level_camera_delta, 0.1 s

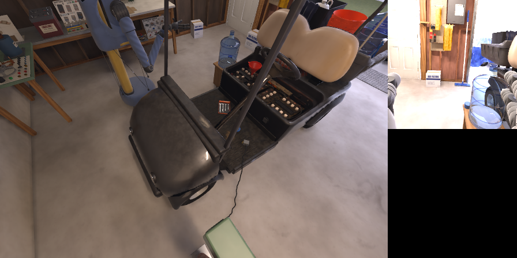R -117 859 2240, 86 1 52, 52 -1 -86, 152, tips 0 -92 177, 15 90 178, -15 90 178. Base. Camera 1822, 0 81 59, 100 0 0

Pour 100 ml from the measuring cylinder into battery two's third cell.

R500500500t500500500i500500500m500500500 B521500490
